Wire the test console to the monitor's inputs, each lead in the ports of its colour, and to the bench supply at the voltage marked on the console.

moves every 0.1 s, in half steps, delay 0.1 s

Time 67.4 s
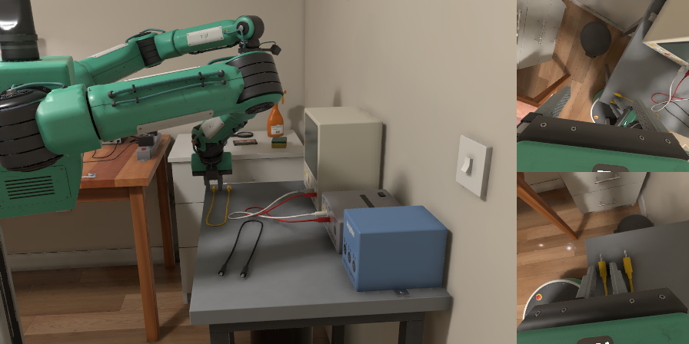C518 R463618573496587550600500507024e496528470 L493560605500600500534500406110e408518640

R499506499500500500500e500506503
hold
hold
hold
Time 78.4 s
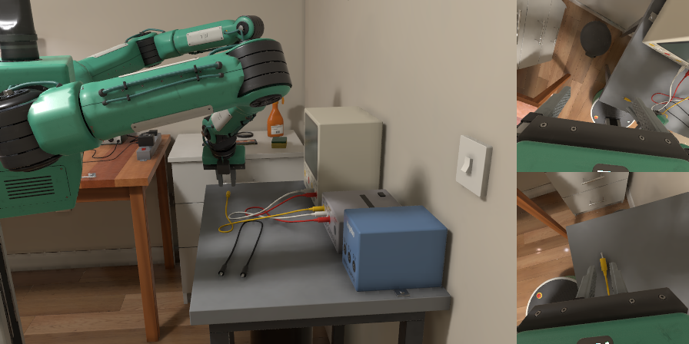C518 R474612560499587550600501499024e500524454 L493560605500600500534500406110e408518640

R499534507e500518517
R499522501e500514511
R499510499e501514504
hold
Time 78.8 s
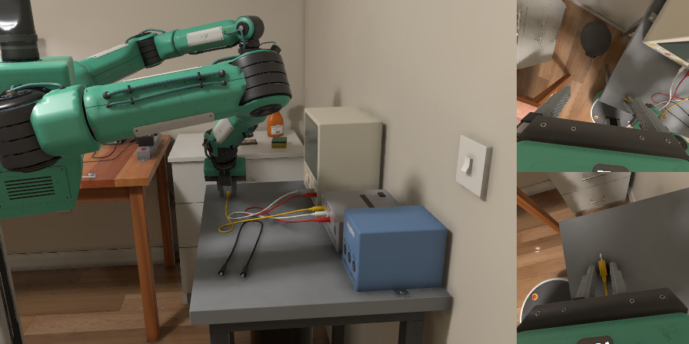C518 R474618562499587550600501501024e500527456 L493560605500600500534500406110e408518640

hold
hold
hold
R500502497500500500476
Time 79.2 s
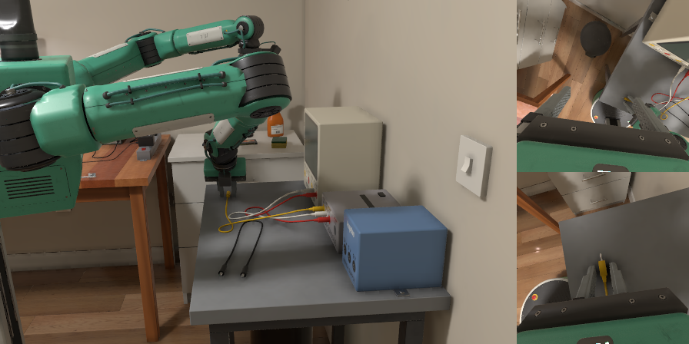C518 R474618562499586550600501501024e500527456 L493560605500600500534500406110e408518640

hold
R499502499
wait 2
R499500499
R499498499
R499490499500502500500
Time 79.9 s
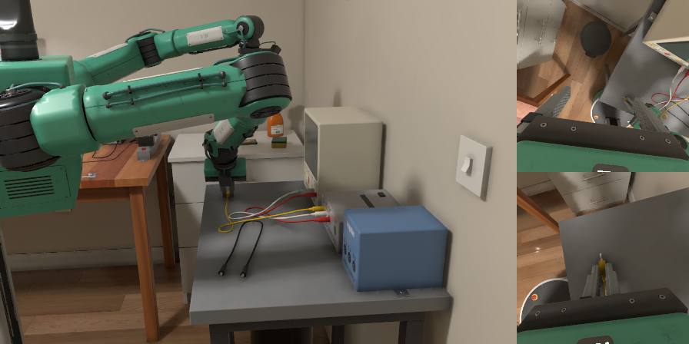C518 R474618562499586550600501501010e500527456 L493560605500600500534500406110e408518640

R503478497500506500500
R508464494500512500500
R514458494500520500500
R521456493500528500500
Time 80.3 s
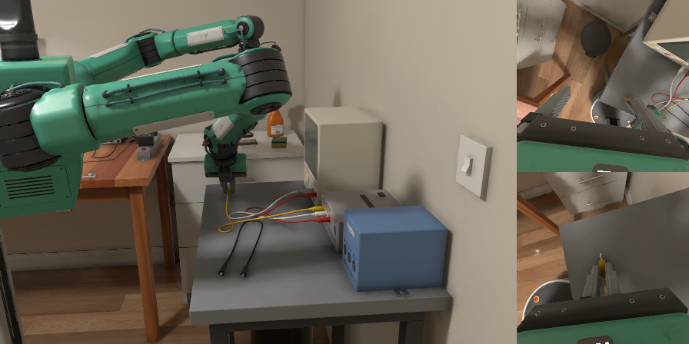C518 R476613561502587550600501494010e499523454 L493560605500600500534500406110e408518640

R527454490500532500500
R531458489500534500500
R535466487500536500500
R541476487501538499500
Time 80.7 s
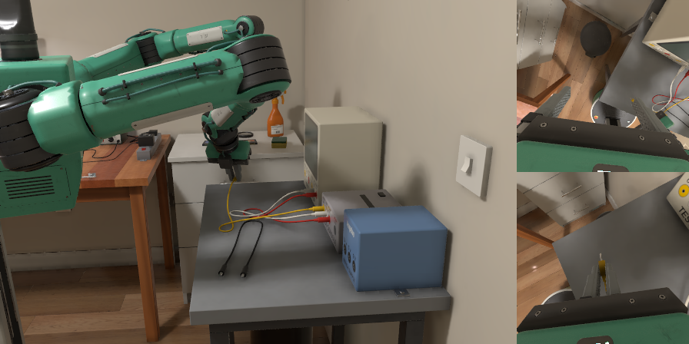C518 R483604560514587548595501470010e499518452 L493560605500600500534500406110e408518640

R548486486501538499500
R551492483500536500500e499494499
R552496482500536500500
R554498483500536500500
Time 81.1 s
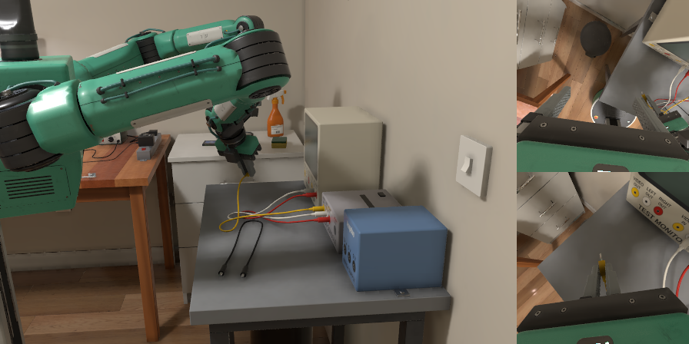C518 R493602557527587542583501444010e499516451 L493560605500600500534500406110e408518640

R554498480500536500500
R554498480499536499500
R552498482500536497500
R548500483501536499500
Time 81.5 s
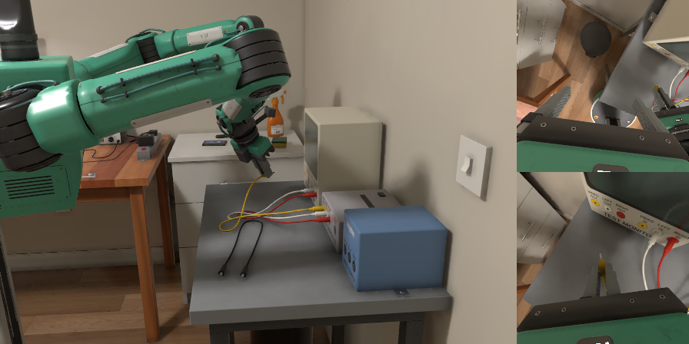C518 R506602554538587532564500423010e499517451 L493560605500600500534500406110e408518640

R544502484500538500500
R537508486500538500500
R527514487500536500500
R518518490500536500500
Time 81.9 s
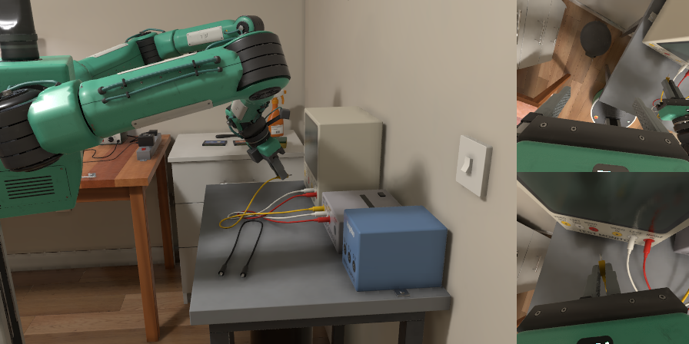C518 R515603551546587520540500408010e499519455 L493560605500600500534500406110e408518640

R511520494500536500500
R508520494499532499500
R506518494499526499500
R503512494501520499500
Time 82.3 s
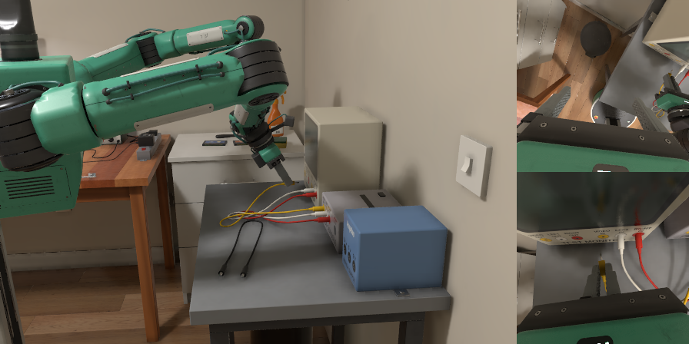C518 R518608550550586507515499401010e498523462 L493560605500600500534500406110e408518640

R501506496501512499500
Re497500508
hold
R499496499501500501500
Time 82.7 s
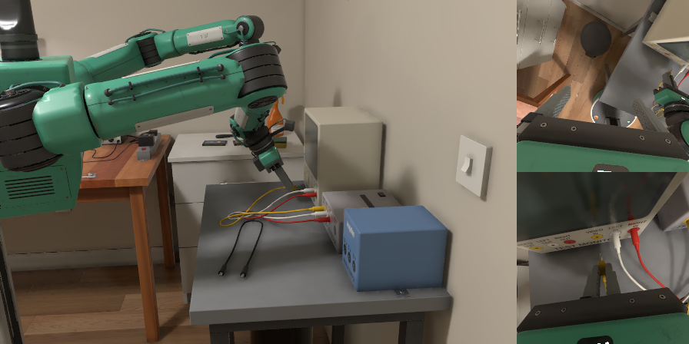C518 R519610549551586503508499400010e497523463 L493560605500600500534500406110e408519640

hold
R500498497500500500500
R507498499
R521498501
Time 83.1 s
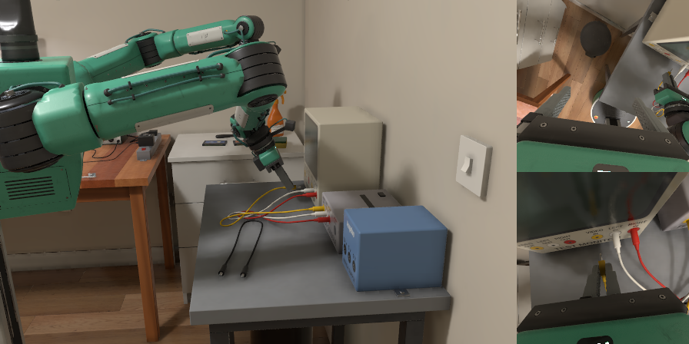C518 R519610549550586503508500400010e498523463 L493560605500600500534500406110e408519640

R530498501
R531498500
R528496500500502500500
R524496499
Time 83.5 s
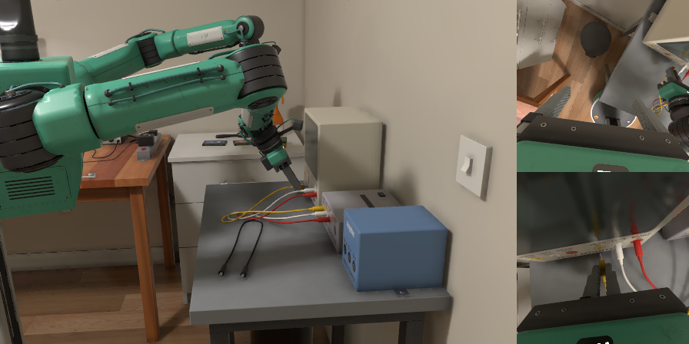C518 R525610550550586503507499400010e498524463 L493560605500600500534500406110e408519640

R521498499
R523496497
R525494497
R533494499
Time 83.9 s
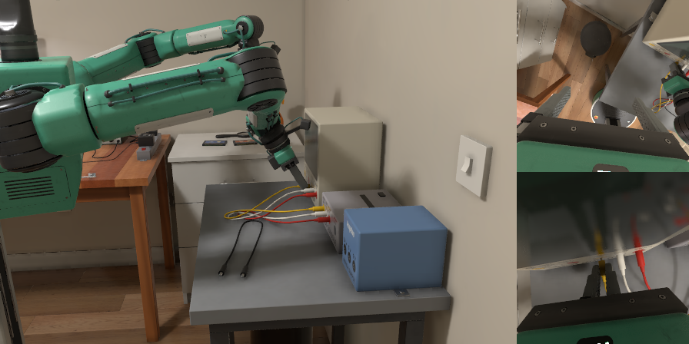C518 R529609551549587503507499400010e498525463 L492560605500600500534500406110e408519640

R533494499501500496500
hold
R517496497
R507498496
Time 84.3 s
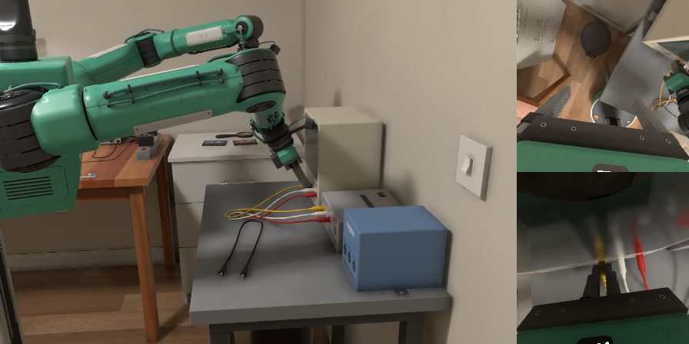C518 R530609551547588503507499400010e498526463 L492560605500600500534500406110e408519640

R500498497
R497498497
R496498496
R499498496
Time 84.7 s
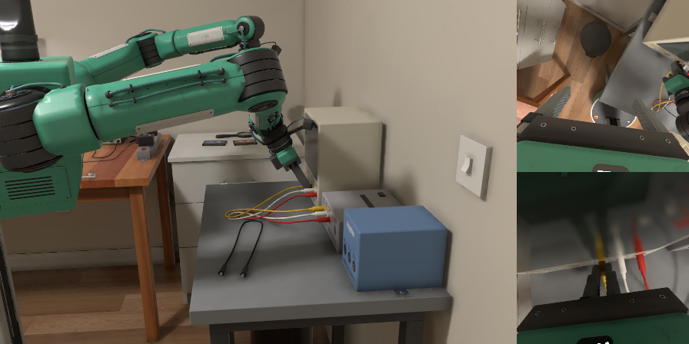C518 R530610551550587503507500400010e498525463 L493560605499600500534500406110e408519640

hold
hold
hold
R499498496500500500514
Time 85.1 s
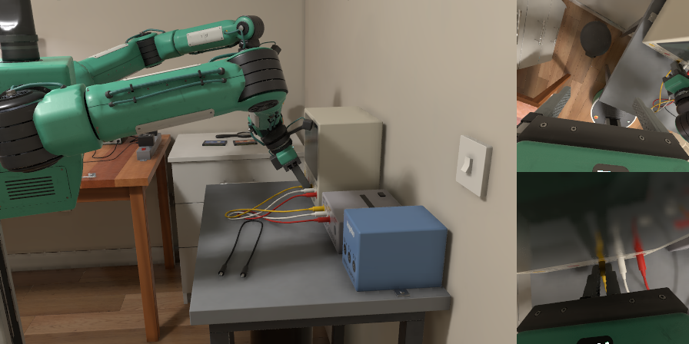C518 R530610551550587503507500400010e498525463 L493560605500600500534500406110e408519640

hold
hold
hold
R497496500
R493488499500502500500
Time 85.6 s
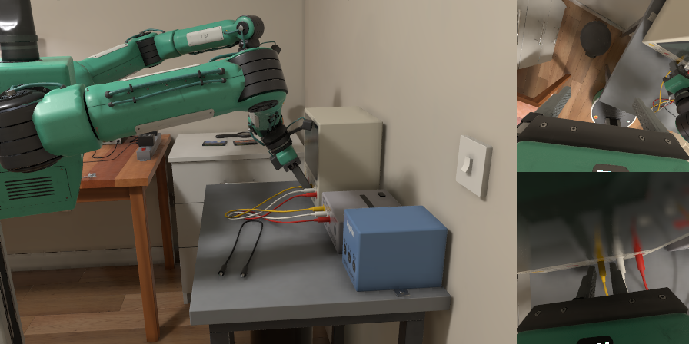C518 R530610550550587503507500400024e498525463 L493560605500600500534500406110e408519640

R487478496500504500500
R475470492500510500500
R463466486500518500500
R458470475500526500500
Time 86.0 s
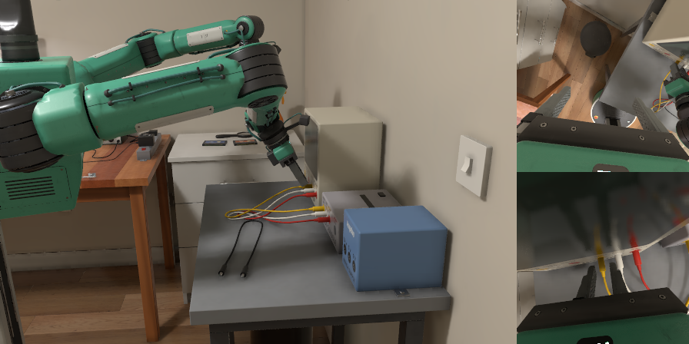C518 R526605549550587500501499400024e497521463 L493560605500600500534500406110e408519640

R455480460500530500500
R459488445500534500500
R465494434500536500500
R467500428500536500500
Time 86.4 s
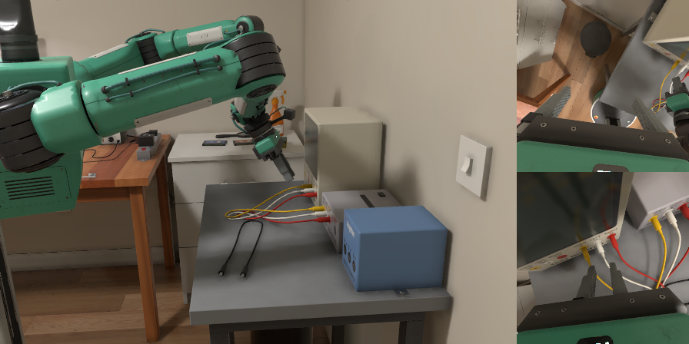C518 R517601540549586488478500403024e497517459 L493560605500600500534500406110e408519640

R467500425500536500500e504490470
R467500425500536500500e504492467
R467500425499536501500e504496467
R467500425499534501500
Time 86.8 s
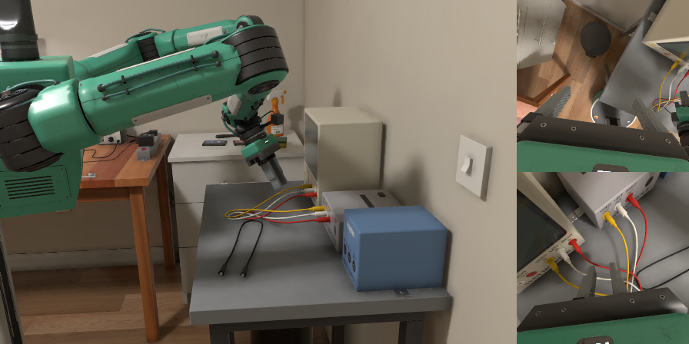C518 R510601524544586476452500412024e498515452 L493560605500600500534500406110e408519640

R469500427500534500500
R466500427500536500500
R466500427500536500500
R466500427500536500500
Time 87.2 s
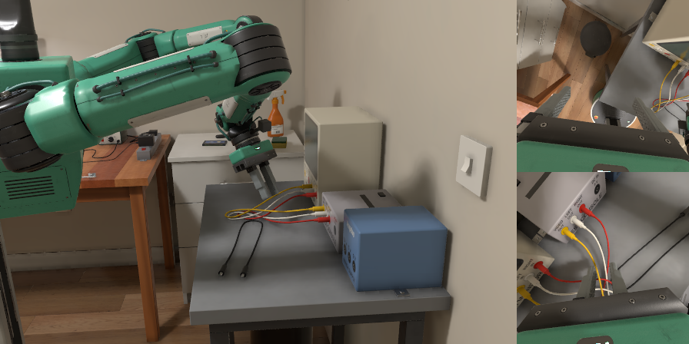C518 R503601508536586465430500428024e499515442 L493560605500600500534500406110e408519640

R467500428499536501500
R467500428499536501500
R466500427501536501500e497498449
R466500427500534500500
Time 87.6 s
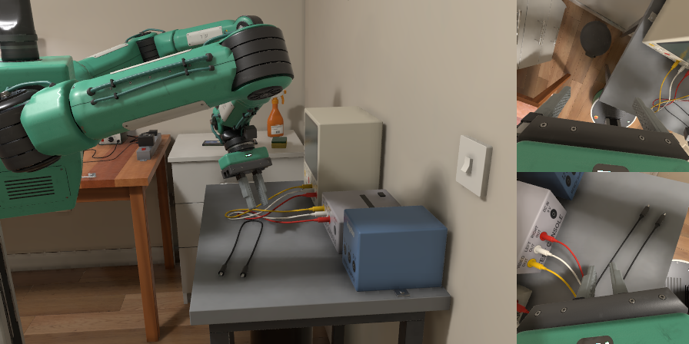C518 R496602492525586456413500450024e499515431 L493560605500600500534500406110e408518640

R465500428499534501500
R466500429499536501500
R466500429500536500500
R465506431500536500500
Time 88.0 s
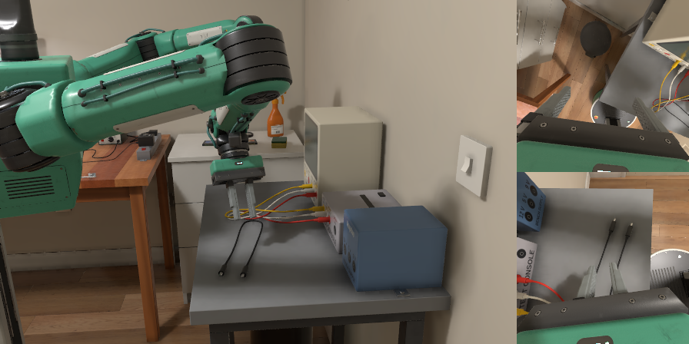C518 R489602476512586451403500475024e497516418 L493560605500600500534500406110e408518640

R467512434500534500500
R472516443500530500500
R476516453499526501500
R483514469499518501500
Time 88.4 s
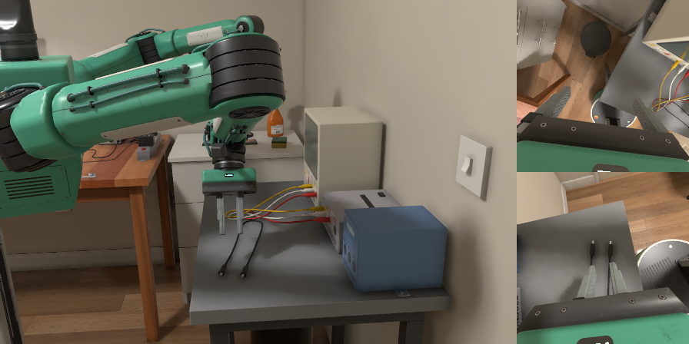C518 R482605463500586450400500499024e495519405 L493560605500600500534500406110e408518640

R490510482500512500500
R494504492e497496497
Re500496503
hold
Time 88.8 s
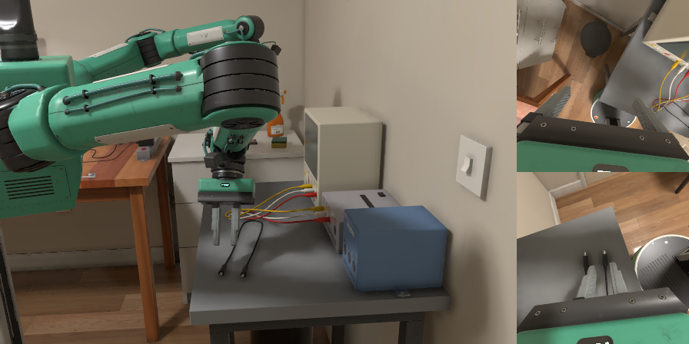C518 R481607459496586450400499507024e494519403 L493560605500600500534500406110e408519640

hold
hold
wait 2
R499498501
hold
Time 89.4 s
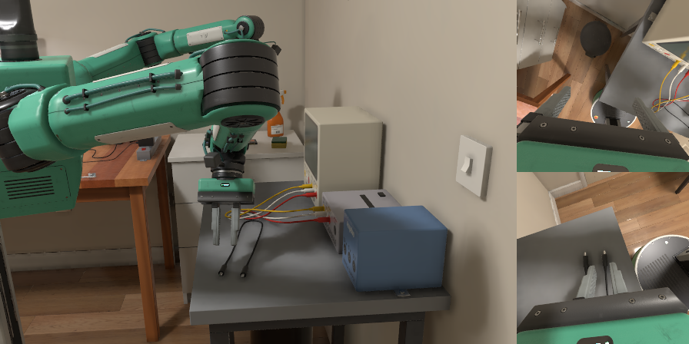C518 R481607459496586450400499507024e494520403 L493560605500600500534500406110e408518640

hold
R497500497
R496508493500504500500
R496516487500506500500
